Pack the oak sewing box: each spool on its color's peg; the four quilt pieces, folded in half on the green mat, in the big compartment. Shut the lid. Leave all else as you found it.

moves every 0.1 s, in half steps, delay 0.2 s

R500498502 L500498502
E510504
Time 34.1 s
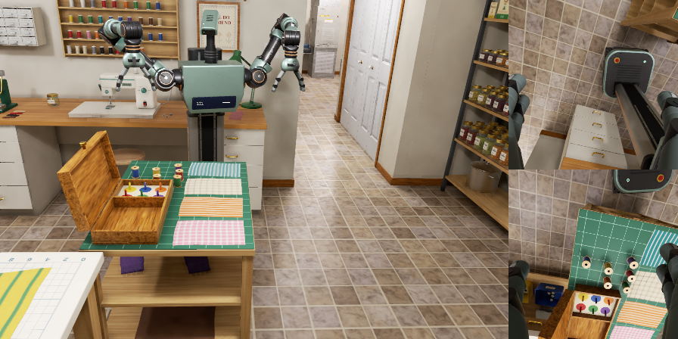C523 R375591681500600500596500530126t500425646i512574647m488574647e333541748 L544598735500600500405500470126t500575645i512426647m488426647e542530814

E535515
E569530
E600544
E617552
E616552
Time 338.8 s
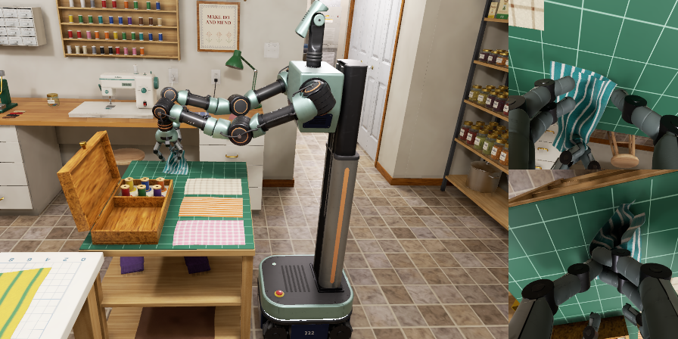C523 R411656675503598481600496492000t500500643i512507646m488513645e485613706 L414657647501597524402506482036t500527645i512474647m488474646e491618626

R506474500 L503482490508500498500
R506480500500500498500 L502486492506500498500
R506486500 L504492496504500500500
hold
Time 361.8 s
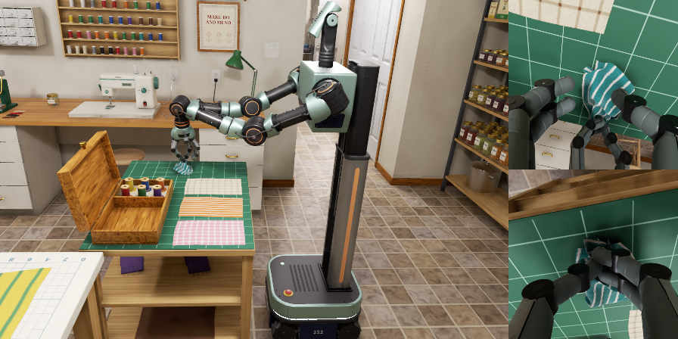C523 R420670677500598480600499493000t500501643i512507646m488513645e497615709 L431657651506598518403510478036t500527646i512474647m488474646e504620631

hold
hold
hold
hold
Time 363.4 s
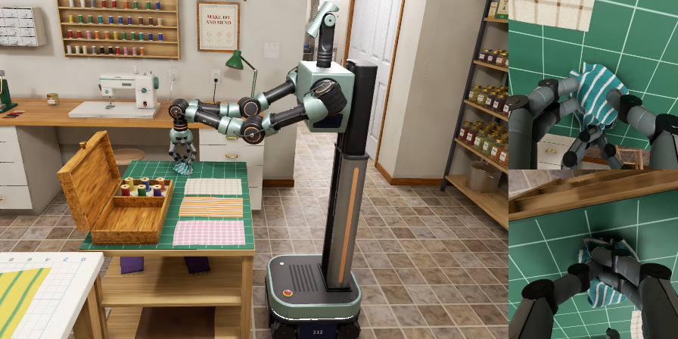C523 R420670677500598480600499493000t500501643i512507646m488513645e497616709 L428663653503600509402504482029t500523645i512477647m488477647e504618635

L498524504
L500526502
L500522500
L502518498
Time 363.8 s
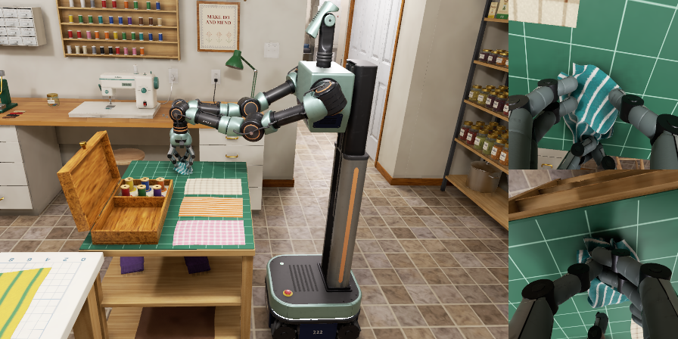C523 R420670677500598480600499493000t500501643i512507646m488513645e497616709 L426668655500600502401500485031t500524646i512476647m488477647e504617637

L504512498
L504508500
L504502500
hold
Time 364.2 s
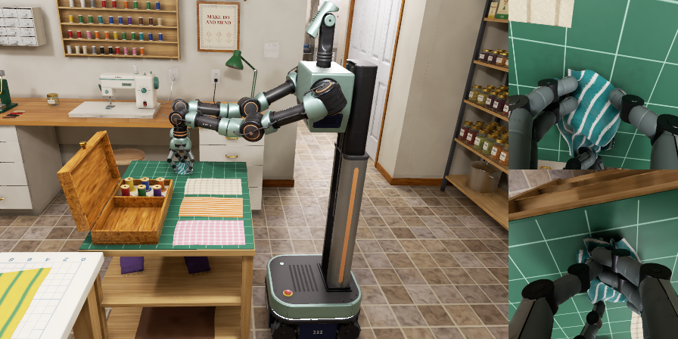C523 R419670677500598480600499493000t500501643i512507646m488513645e497616709 L425673655500600502401500485031t500525646i512476647m488477647e504617636

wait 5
L504496498
hold
L504498498
hold
hold
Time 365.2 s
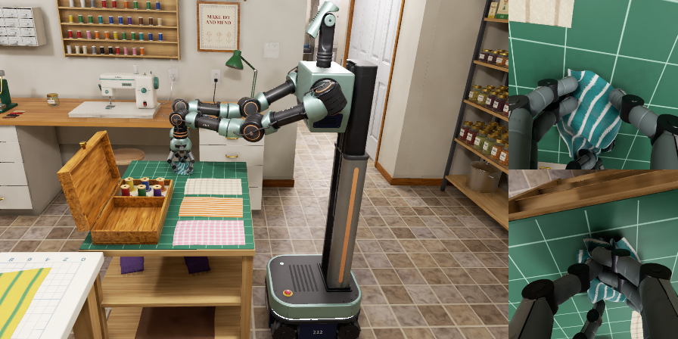C523 R420670677500598480600499493000t500501643i512507646m488513645e497616709 L425673655500600502401500485031t500525646i512476647m488477647e504617636

L504500500
L504504500
L504506500
L504506500
L504508500
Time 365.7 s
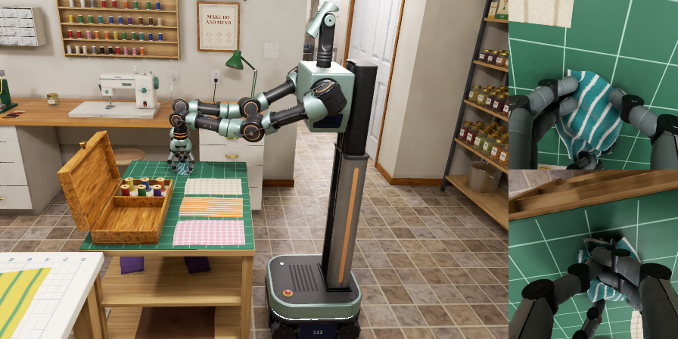C523 R420670677500598480600499493000t500501643i512507646m488513645e497616709 L425674655500600502401500485031t500525646i512477647m488477647e504617636

hold
Li500499500m500499500
hold
hold
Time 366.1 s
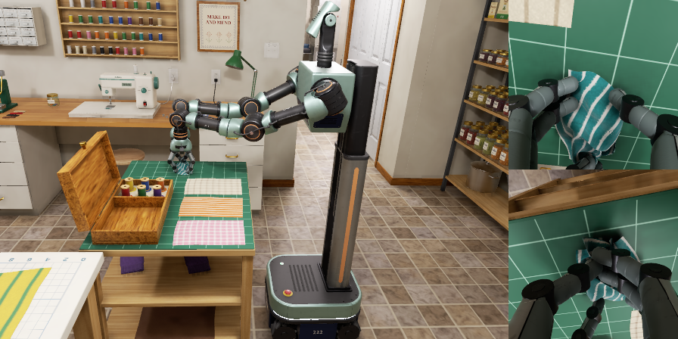C523 R420670677500598480600499493000t500501643i512507646m488513645e497616709 L425674655500600502401500485031t500525646i512477646m488477646e503617636

hold
hold
Lt500495500i500504500m500504500
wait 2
Lt500495500i500504501m500504501
Lt500495500m500504501
Lt500495500i500505500m500504500
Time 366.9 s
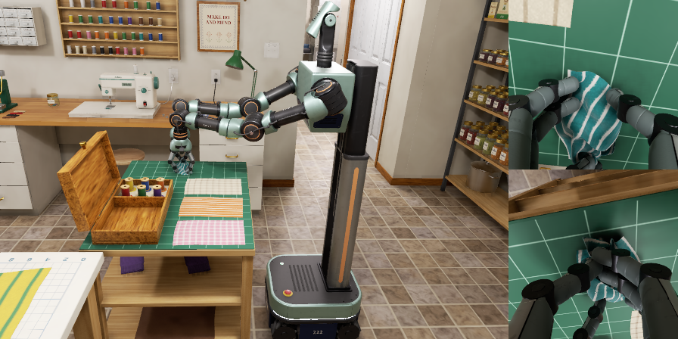C523 R420670677500598480600499493000t500501643i512507646m488513645e497616709 L425674655500600502401500485026t500522646i512478646m488479646e503617636

Lt500495500i500506500m500506500
Lt500495500i500506500
Lt500494500i500501500m500505500
Lt500494500m500506500
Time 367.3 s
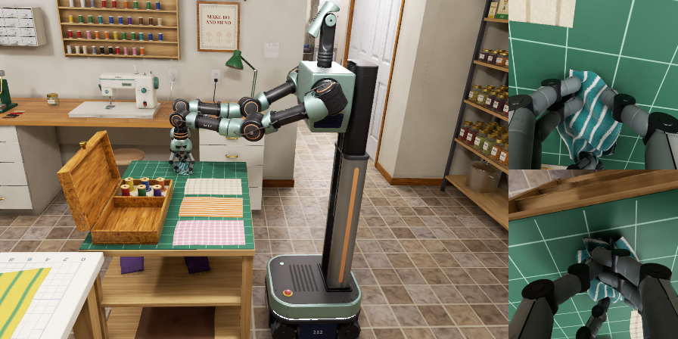C523 R420670677500598480600499493000t500501643i512507646m488513645e497616709 L426674655500600502401501485018t500516646i512480647m488483647e503617636

Lt500494500m500506500
Lt500494500m500506500
L502508498t500494500m500501500
Lt500494500
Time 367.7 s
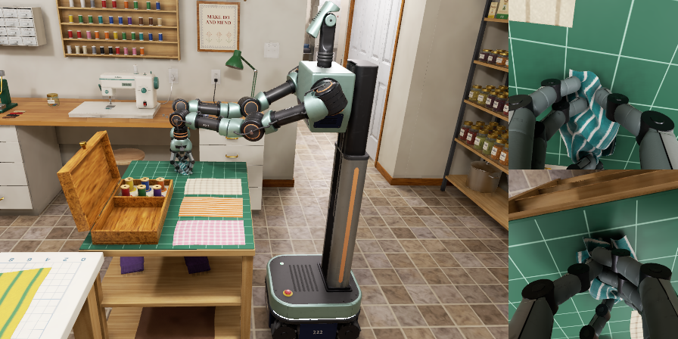C523 R420670677500598480600499493000t500501643i512507646m488513645e497616709 L426674655500600502401501485009t500509646i512479647m488487647e503616636

Lt500496498i500504499m500504499
L504508498498500500500t500492496i500508498m500509497
Lt500488493i500511496m500513495
Li500510497m500512496
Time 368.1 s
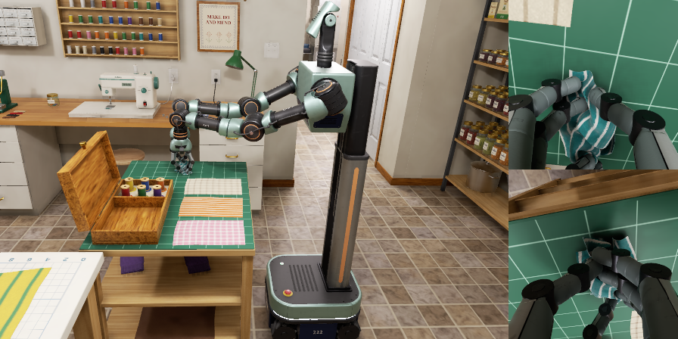C523 R420670677500598480600499493000t500501643i512507646m488513645e497616709 L425674655500600502401500485003t500504646i512480647m488487647e503617636

hold
hold
hold
hold
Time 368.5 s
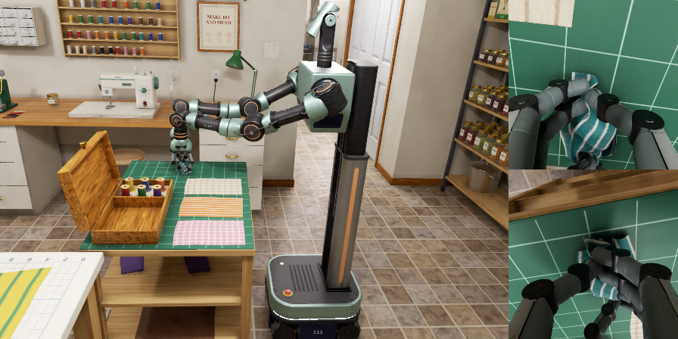C523 R420670677500598480600499493000t500501643i512507646m488513645e497616709 L426674655500600502401500485000t500500644i512488644m488490646e503617636

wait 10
L502502498
R502498500 L502498496500500500500
R502496500 L502490496502498500500
R502492498502500500500 L502478496504498500500
R504490498502502502500 L504468498504498502500i500504499
R504488498502502502500 L504466498504498502500
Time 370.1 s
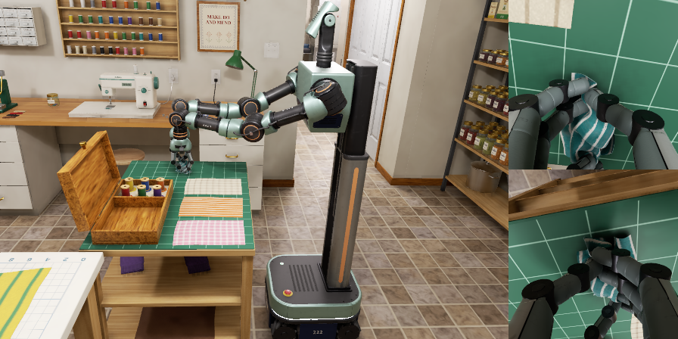C523 R419670677500598480600499493000t500501643i512507646m488513645e497616709 L425673655500600503401501484000t500500644i512488644m488491647e504617636

R502488500502500502500 L502466498
R500486502502500502500 L498462496502500500500m500511496
R500486502504500502500 L496464496
R500484500 L498466498502500500500
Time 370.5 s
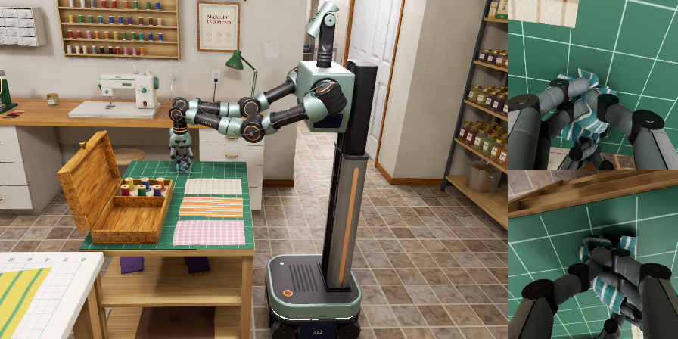C523 R419667677498598481600500492000t500501643i512507646m488513645e497616708 L425666654499600505401500483000t500500644i512488645m488491647e504618636

R500480500502500502500 L496464498t500491495
R500482502502500502500 L496464498502500502500
R498480502502500502500 L496466498
R498480500504500502500 L494466498
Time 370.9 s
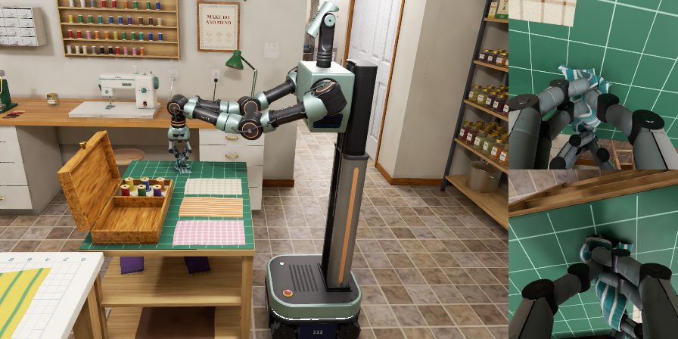C523 R418664677497599483600501492000t500501643i512507646m488513645e497615708 L424659654499600506401500483000t500500644i512488645m488491647e502615635

R496478500 L494466498502500500500
R496478500502500502500 L494466498
R496476502502500504500 L492468498502500504500
R496478502502500506500 L492468498502500506500
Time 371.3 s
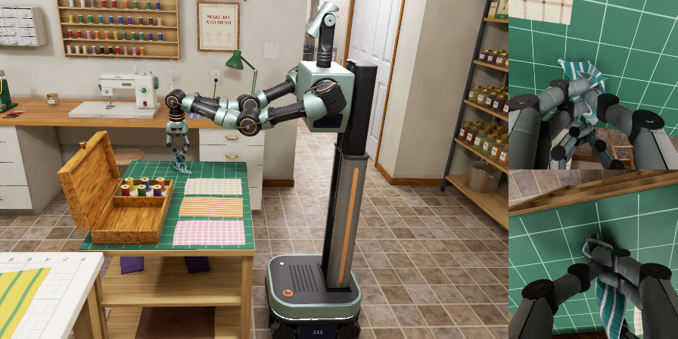C523 R417660677496599485600503492000t500501643i512507646m488513645e496613707 L422652653498600508401500483000t500500644i512488645m488491647e500611634

R496476502502500506500 L492466498502500508500
R494476500500500506500 L490466497500500508500
R494476500500500508500 L490468497500500508500
R492476502502500508500 L490468499500500508500
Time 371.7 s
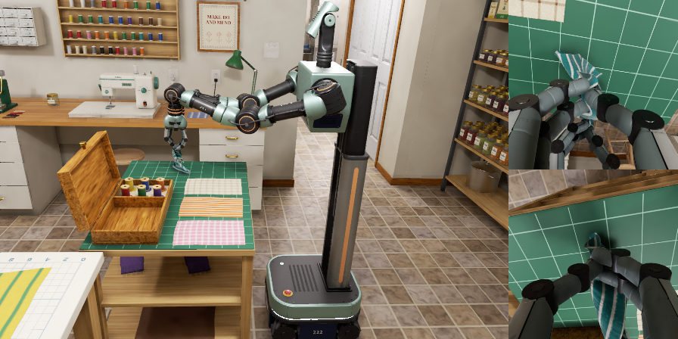C523 R415656677492599486599507492000t500501643i512507646m488513645e496612707 L419646653494599509402495483000t500500644i512488645m488491647e499608634

R492476500502500506500 L490468497502500508500
R490472499500500508500 L488468497501502510500
R492474500500500508500 L488470497499500510500i500505498
R492474500502500508500 L488470499500500508500
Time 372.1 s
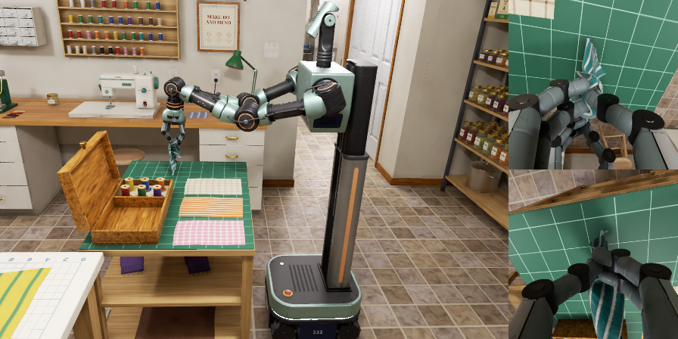C523 R412651677487598487599512492000t500501643i512507646m488513645e495610706 L416639652488599509402490483000t500500644i512488645m488491647e498606634

R490472499502500508500 L488468499500500508500
R490472501502500506500 L488468497500500508500
R490474501500500506500 L488468497502500508500
R488474499500502508500 L486468497502500508500
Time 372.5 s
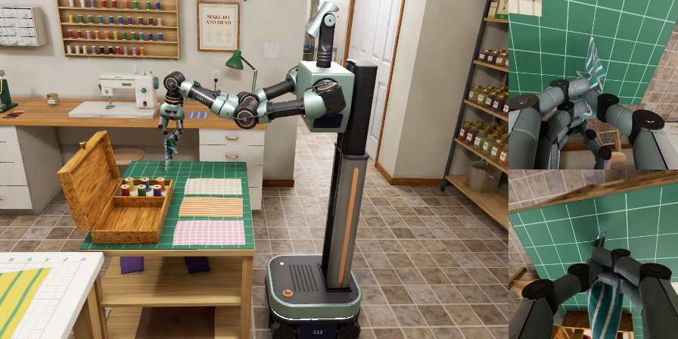C523 R410646677482597487598517492000t500501643i512507646m488513645e495609706 L413633652482598509403484484000t500500644i512488645m488491647e497603634

R488474499502502508500 L488472497500500508500
R490472499502500508500 L488470499500500508500
R492476500500500506500 L490474499502500508500
R492476500500500506500 L490476497502500508500
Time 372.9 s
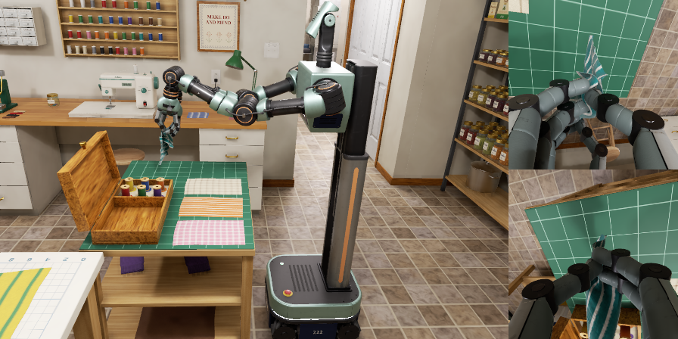C523 R406641677477597488597522491000t500501643i512507646m488513645e494606705 L409627652477597509404478483000t500500644i512488645m488491647e496600633

R494482502 L494482498
R498490502 L498488500500500502500
R502496502500500502500 L500494500500500502500
R504498500
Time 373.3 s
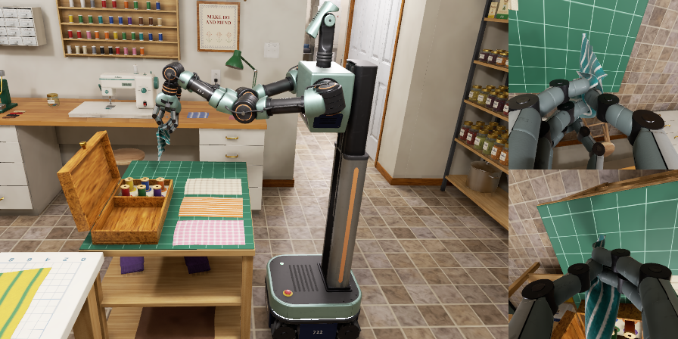C523 R404637677474596488596525492000t500501643i512507646m488513645e493604705 L407623651473596509405475483000t500500644i512488645m488491647e496597632

L504498500
hold
hold
hold
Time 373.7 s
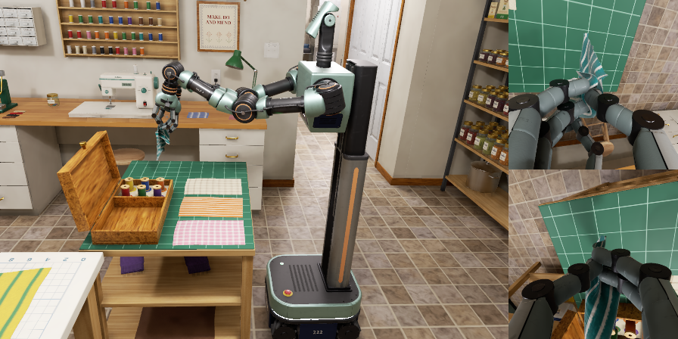C523 R404637677473596488596526491000t500501643i512507646m488513645e493604705 L406623651472596509405474483000t500500644i512488645m488491647e495597632

hold
hold
hold
hold
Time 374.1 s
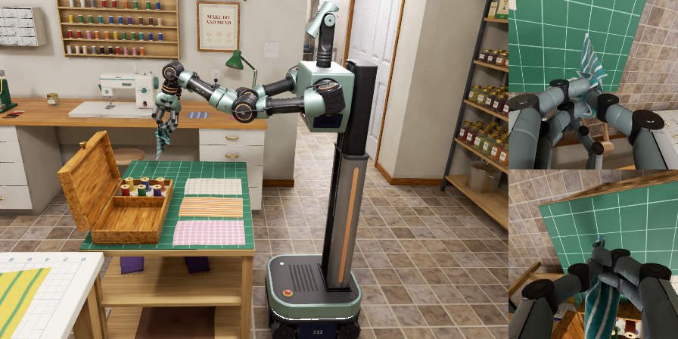C523 R404637677473596488596526492000t500501643i512507646m488513645e493604705 L406623652472596509405474483000t500500644i512488645m488491647e495597632

hold
hold
hold
R502500500 L502500500
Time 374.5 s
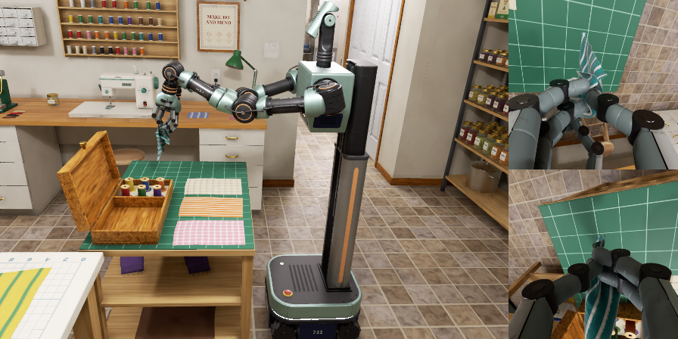C523 R404637677473596488596526492000t500501643i512507646m488513645e493604705 L406623652472596509405474483000t500500644i512488645m488491647e495597632

R500502500500500502500 L500502498500500502500
R496506500500500504500 L496506498500500504500
R492510500500500506500 L492512498500500506500
R490514499502500508500 L490516497500500508500
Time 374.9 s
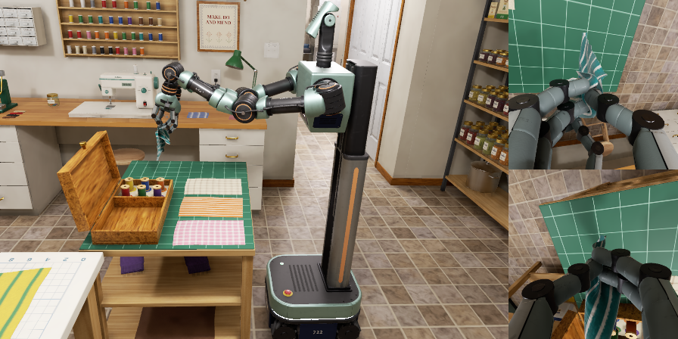C523 R403637676472595488596527491000t500501643i512507646m488513645e493604705 L406623651471595509405473483000t500500644i512488645m488491647e495597632

R488518501502500508500 L488518497500500508500
R488518499500500508500 L488516497500500508500
R486516499500500508500 L488516497500500508500
R488514499500500508500 L490516497500500508500
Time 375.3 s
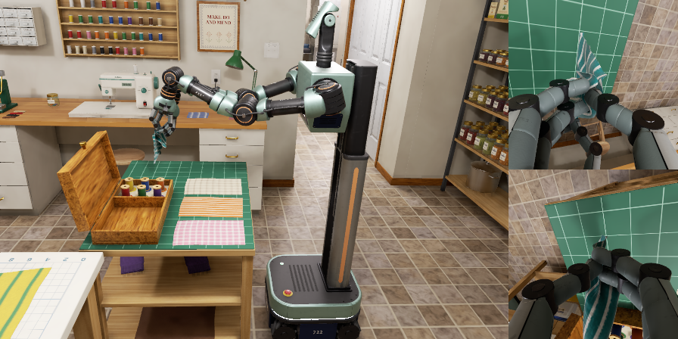C523 R400641676468594488595532492000t500501643i512507646m488513645e494605705 L402627651467594509407468483000t500500644i512488645m488491647e496599632

R490512499500500508500 L490514497500500508500
R496510500 L494508498
R500506500 L498504500
L504502500
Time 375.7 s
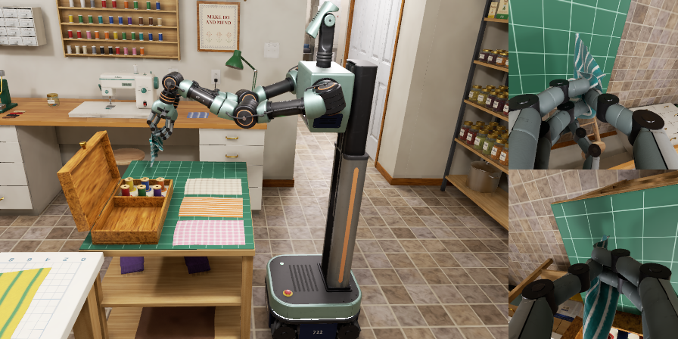C523 R397644676463592488593537492000t500501643i512507645m488513645e494607706 L399630650462592509408463484000t500500644i512488645m488491647e497602632

R506500502 L508504500
R510504501500500498500 L514510501500500496500
R514508501500500496500 L520514501500500492500
R516508501498500494500 L524518501501500490500
